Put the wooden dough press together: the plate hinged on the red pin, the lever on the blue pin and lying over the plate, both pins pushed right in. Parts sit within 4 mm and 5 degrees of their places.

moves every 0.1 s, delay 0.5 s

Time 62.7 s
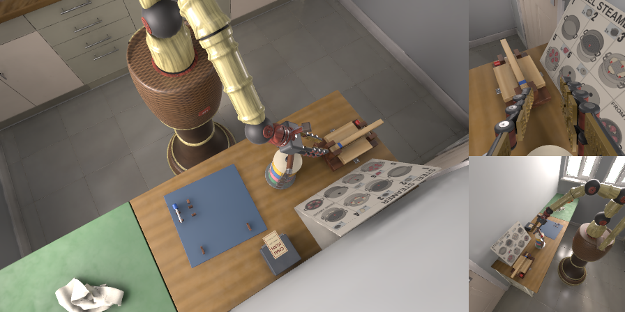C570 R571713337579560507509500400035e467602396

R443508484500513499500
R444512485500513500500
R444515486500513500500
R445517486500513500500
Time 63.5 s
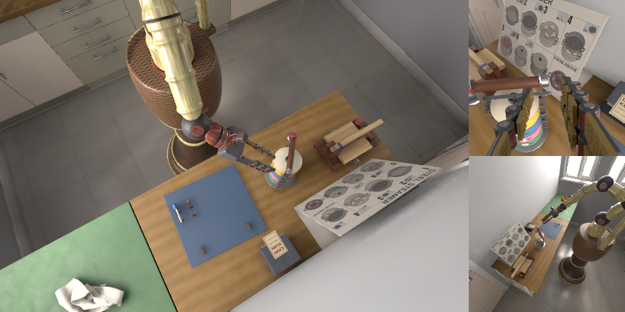C570 R527712322580556479474500403035e448598406

R448528491500513501500
R449531493500513501500
R450531492500513501500
R451533493500513501500
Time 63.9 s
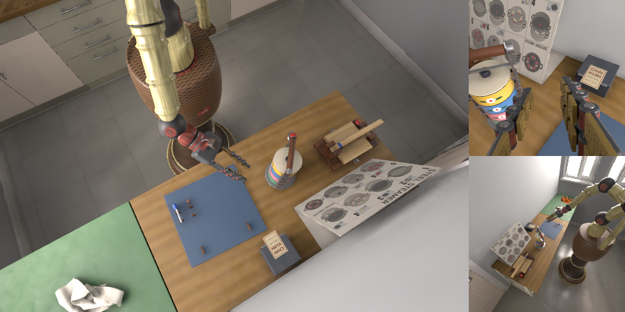C570 R505720316575556465458501409035e443601406

R451533494500513501500
R452535495500513501500
R453536495500513501500
R454538495500513501500
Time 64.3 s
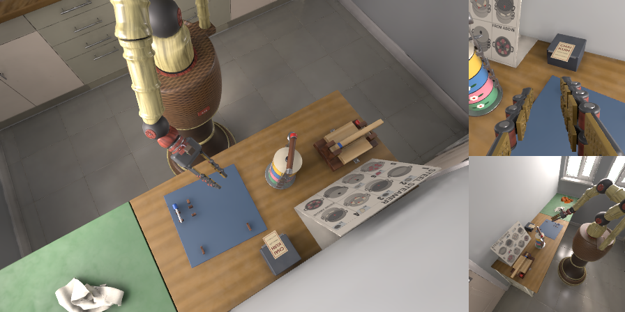C570 R484731312568556453443500418035e438605401

R455538496500514501500
R457538496500514501500
R460537496501513501500
R466533497501512501500
